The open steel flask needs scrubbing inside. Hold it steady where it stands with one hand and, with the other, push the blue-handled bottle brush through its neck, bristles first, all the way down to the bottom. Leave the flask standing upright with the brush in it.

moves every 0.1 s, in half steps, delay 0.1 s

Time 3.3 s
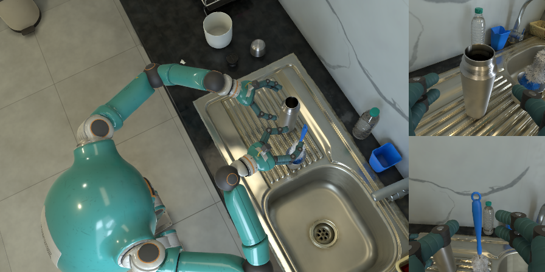C568 R537791362582521554555500416046t500468646i512531647m488531647e507818270 L531828408587547483481500402096t500555646i512443647m488443647e422837448

R529506521t500505500i500495500m500495500 L538524490t500499500i500504500m500504500
R525506517t500505500i500495500m500495500 L532520493t500498500i500504500m500504500
R521504512t500505500i500495500m500495500 L526516494t500497500i500504500m500504500
R516502509t500505500i500495500m500495500 L519510495t500497500i500505500m500505500
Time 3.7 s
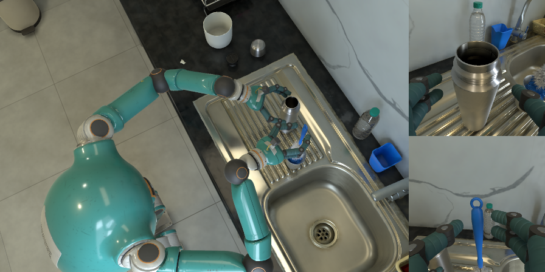C568 R544792367582521554555500416034t500474646i512526647m488526647e507819273 L539834406587547483481500402091t500555646i512447647m488447647e426839444

R509502508t500505500i500495500m500495500 L513506498t500497500i500505500m500505500
Rt500505500i500495500m500495500 Lt500497500i500505500m500505500
Rt500505500i500495500m500495500 L503502499t500497500i500505500m500505500
Rt500505500i500495500m500495500 Lt500497500i500505500m500505500
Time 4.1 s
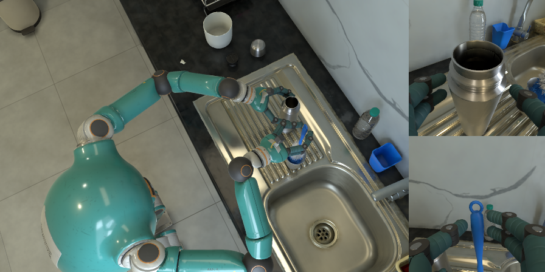C568 R546792368582521554555500416022t500480646i512520647m488520647e507819274 L542836406587547483481500402082t500552646i512453647m488453647e428839442

Rt500505500i500495500m500495500 Lt500496500i500505500m500505500
Rt500505500i500495500m500495500 Lt500496500i500505500m500505500
Rt500500499i500495500m500500499 Lt500496500i500505500m500505500
Rt500507497i500496498m500495498 Lt500496500i500505500m500505500
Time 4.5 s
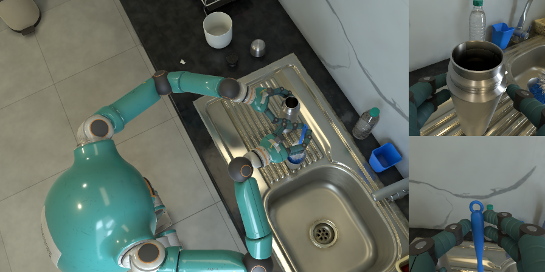C568 R546792368582521554555500416014t500484646i512515647m488516647e507819274 L542836406587547483481500402072t500548646i512458647m488458647e428839442

Rt500520490i500486494m500485494 Lt500496500i500505500m500505500
Rt500531482i500478489m500476489 Lt500496500i500505500m500505500
Rt500533479i500475487m500473487 Lt500495500i500505500m500505500
R500498500t500532480 Lt500500499i500501500m500501500
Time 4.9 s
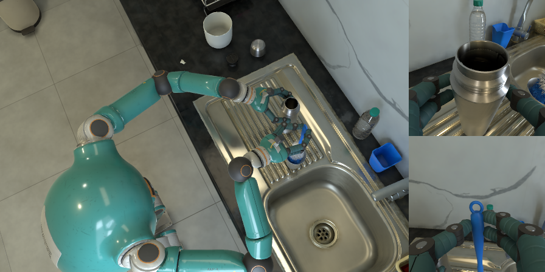C568 R546792368582521554555500416010t500487645i512513646m488515646e507819274 L542836406587547483481500402063t500543646i512463647m488463647e428839442

R500488500i500475487 Lt500486498i500510498m500510498
R500472500t500531481 Lt500471493i500521495m500521495
R500452500 Lt500462489i500529492m500529492
R502434501
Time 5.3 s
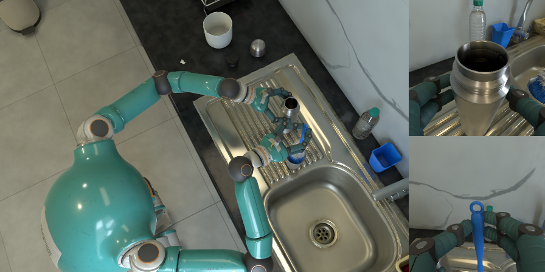C568 R546790368582521554555500416009t500487644i512513646m488515646e508818275 L542836406587547483481500402059t500541645i512464646m488465646e428839442

R502416501500496500500 Lt500462488i500531491m500531491
R502402501500490500500
R503394499500486500500
R502394501500486500500
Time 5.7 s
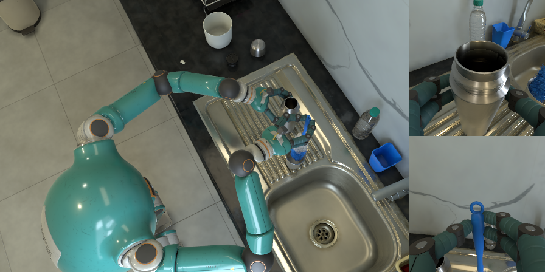C568 R546775368580521555557500418009t500487644i512513646m488514646e507807278 L542836406587547483481500402058t500540645i512465646m488465646e428839442

R500396509500486500500
R499400518500484500500
R497404533500484500500e481440549
R495414550500486500500e475438564
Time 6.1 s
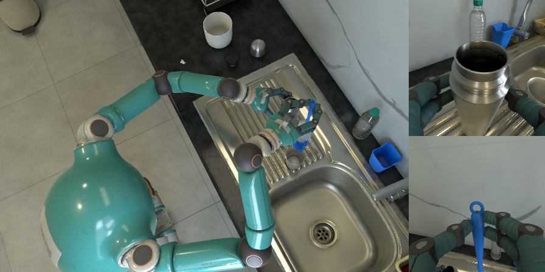C568 R546750371573522565566500425009t500487644i512513646m488514646e505793283 L542836406587547483481500402058t500540645i512465646m488465646e428839442

R492432571498486499500e470448573
R491452585501486498500e468456572 L499498502
R492474590501486498500
R493492588501488498500
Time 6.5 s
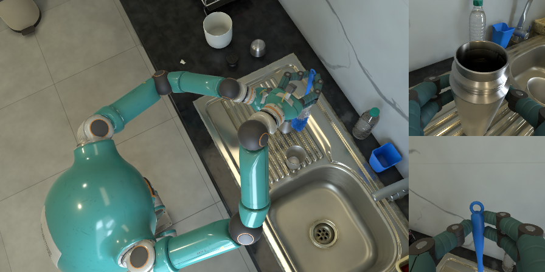C568 R545735385565522573574500433009t500487644i512513646m488514646e499782298 L542836406587547483481500402058t500540645i512465646m488465646e428839442

R490500577
R492508562500498500500
R494510543
R498510529
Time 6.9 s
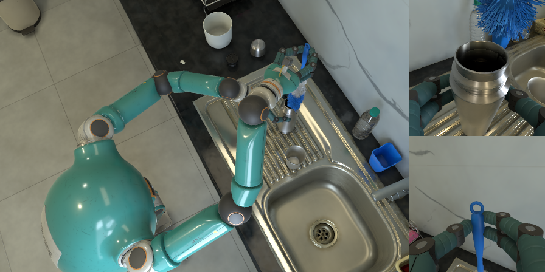C568 R543734400561522576578500438009t500487644i512513646m488514646e493777310 L542836406587547483481500402058t500540645i512465646m488465646e428839442

R499506513
hold
hold
hold
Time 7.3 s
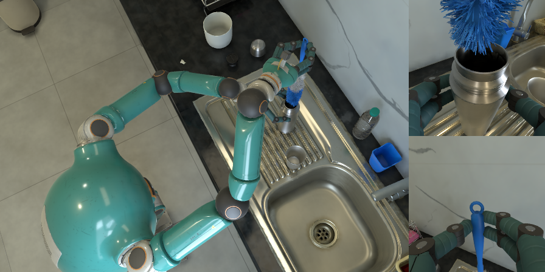C568 R543736406561522576578500438009t500487644i512513646m488514646e491778312 L542836406587547483481500402058t500540645i512465646m488465646e428839442

hold
R500504500
R498508499499500502500
R500512500
R500514500t500530482i500474487
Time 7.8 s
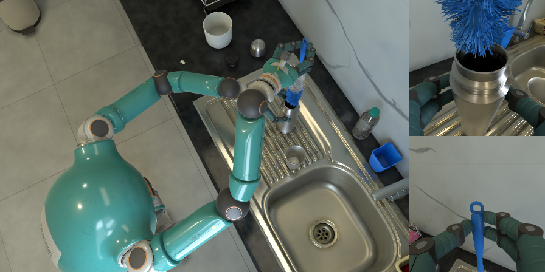C568 R543737406561522576578500438009t500487644i512513646m488514646e492778312 L542836406587547483481500402058t500540645i512465646m488465646e428839442

R500518500
R500520500
R500518500
R500514500
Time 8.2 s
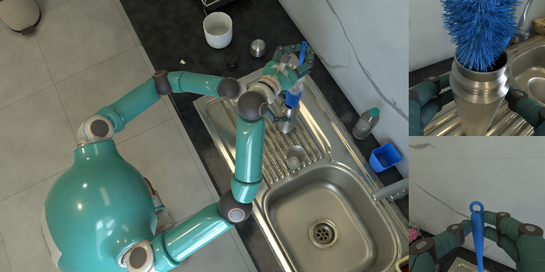C568 R543740406561523576578500438009t500487644i512513646m488514646e494781311 L542836406587547483481500402058t500540645i512465646m488465646e428839442

hold
hold
R503508499
hold
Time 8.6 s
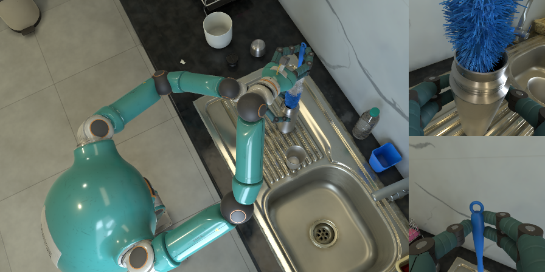C568 R542741406561522576578500438009t500487644i512513646m488514646e495782310 L542836406587547483481500402058t500540645i512465646m488465646e428839442

hold
R503506502t500524488i500480491m500479491
R503504502t500508497i500493498m500493498
R502500501500500500500t500499500i500501500m500501500
R502494501501500498500t500498500i500502500m500502500
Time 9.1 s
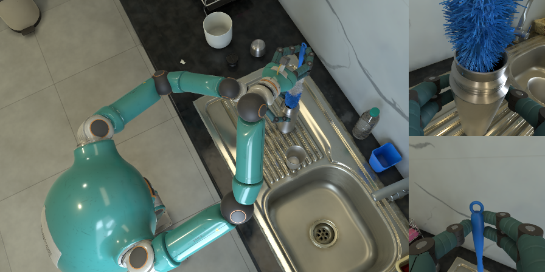C568 R542741405561522576578500438010t500487645i512513646m488515646e495782310 L542836406587547483481500402058t500540645i512464646m488465646e428839442

R500478500505500496500t500497500i500503500m500503500 L498498499502500501500
R498460499508500493500t500497500i500504500m500504500
R496448500509500492500t500489500i500510500m500510500
R495446501508500493500m500508500 L500500500
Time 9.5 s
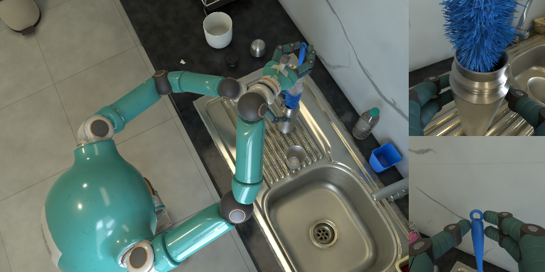C568 R543737406561518577578500438017t500483645i512517647m488518647e494780311 L542836406587547483481500402058t500540645i512465646m488465646e428839442

R492452507508500493500t500493500
R488464509508500493500
R481478517
R479490520
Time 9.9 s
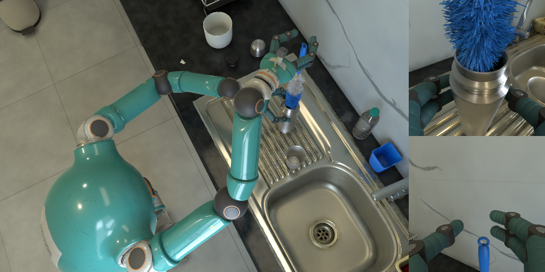C568 R541727407562510578578500438034t500474645i512525647m488526647e490776313 L542836406587547483481500402058t500540645i512465646m488465646e428839442

R480498519
R487508511
R494516506e507518504
R501524503
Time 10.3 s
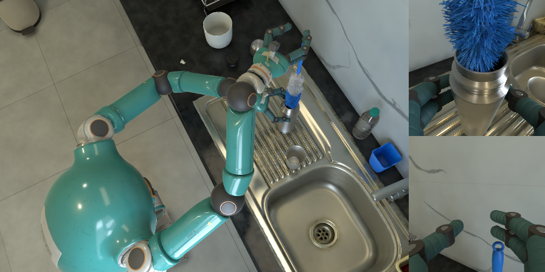C568 R537726410562509578578500438035t500474645i512525647m488526647e489775315 L542836406587547483481500402058t500540645i512465646m488465646e428839442

R502532504
R505546503498500503500
R509574505
R510588506495500504500
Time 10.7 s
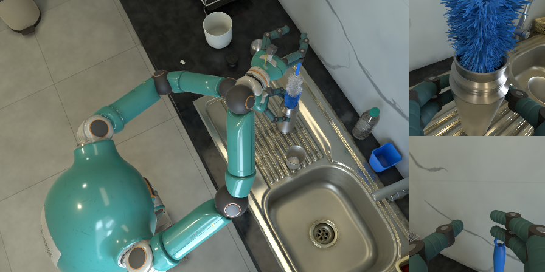C568 R536731411562508578578499438034t500474645i512525647m488525646e492780314 L542836406587547483481500402058t500540645i512464646m488465646e428839442

R510596506494500506500
R509594505
R508594507496500507500
R509594505496500507500
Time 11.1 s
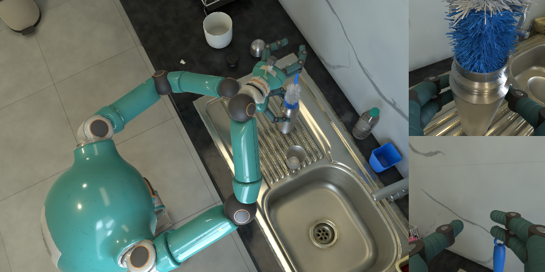C568 R537747411562511578578499438034t500474645i512525647m488525646e498791311 L542836406587547483481500402058t500540645i512464646m488465646e428839442

R510596503496502507500e518560489
R507596504496502507500e514564492
R506596506496500507500m500501501
R507594504496500507500
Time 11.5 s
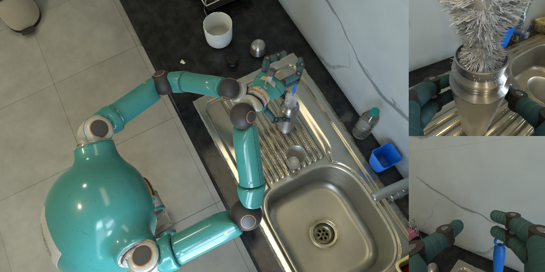C568 R538761412562513577578499438034t500474645i512525647m488525646e501802308 L542836406587547483481500402058t500540645i512464646m488465646e428839442

R508584502
R505566503497500505500
R503550502497500505500m500501500
R503540502
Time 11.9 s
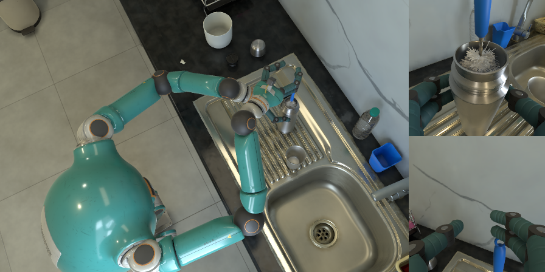C568 R538777412562515577578499438035t500474645i512525647m488526647e503810306 L542836406587547483481500402058t500540645i512464646m488465646e428839442

R503528502
hold
R508528502
hold
R507526504t500495500i500505500m500504500 Lt500471493i500524494m500524494
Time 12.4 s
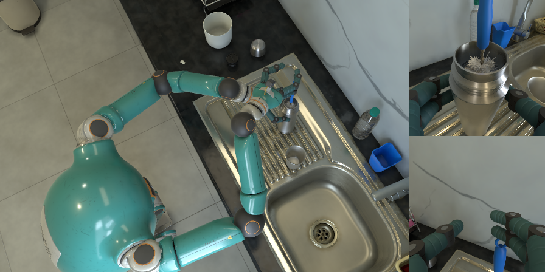C568 R537778412562515577578498438035t500474645i512525647m488527647e503812305 L542836406587547483481500402058t500540645i512464646m488465646e428839442

R505518503t500487500i500513500m500514500 Lt500490499i500508499m500508499
R503506502t500479500i500521500m500525499 Lt500501500i500499500m500499500
R498488496m500526498 Lt500502500i500498500m500498500
R491472488t500489500m500521498 L498498499t500503500i500498500m500497500
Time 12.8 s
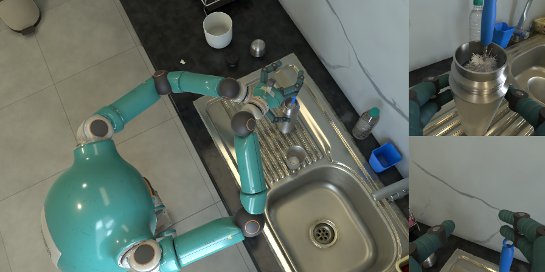C568 R538778412562516577578498438058t500462645i512536647m488538647e503811305 L542836406587547483481500402061t500541645i512463647m488463647e428839442

R480466475 L488494505t500503500i500496500m500496500
R470472464i500502500m500497501 L474486506t500512500i500486500m500487500
R467480461m500491501 L458478508t500518500i500480500m500480500
R468484459 L443468511t500516500i500482500m500481500
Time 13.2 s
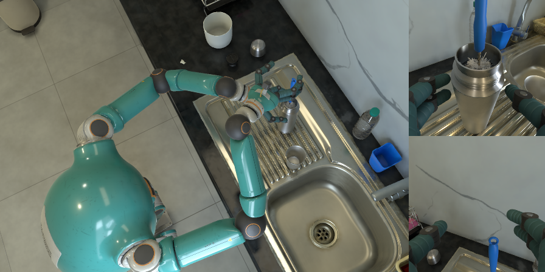C568 R534772407561517577578500438083t500452645i512547647m488557645e504808303 L539834406587547483481500402071t500546645i512457647m488458647e427839443

R468486459m500495501 L429458515
R467486461 L424450516
R470486464 L425450515
R477488468m500499500 L431454511
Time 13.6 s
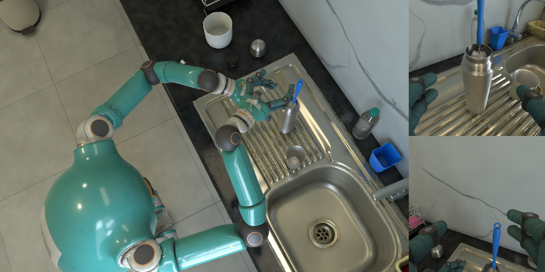C568 R526769397561517577578500438079t500451645i512547647m488548647e505806297 L523824409587547484481501402105t500561645i512440647m488439647e418835451

R482490476 L448464510
R487494483 L466474508498500499500
L484488504
R498500499
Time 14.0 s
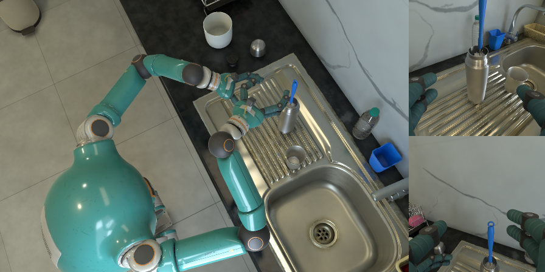C568 R522767392561517577578500438079t500451645i512547647m488548647e506805294 L513817411587546484481500402105t500562645i512440647m488439647e411831456

hold
hold
hold
L500500500
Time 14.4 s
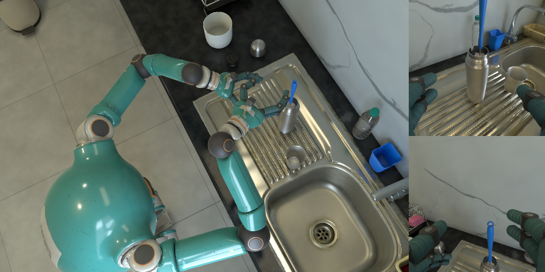C568 R522767392561517577578500438079t500451645i512547647m488548647e506805294 L513817411587547483481500402105t500562645i512440647m488439647e410831456

hold
hold
hold
hold
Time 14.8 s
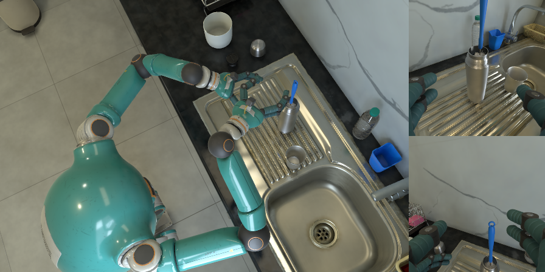C568 R522767393561517577578500438079t500451645i512547647m488548647e506805294 L513817411587547483481500402105t500562645i512440647m488439647e410831456

hold
hold
hold
hold
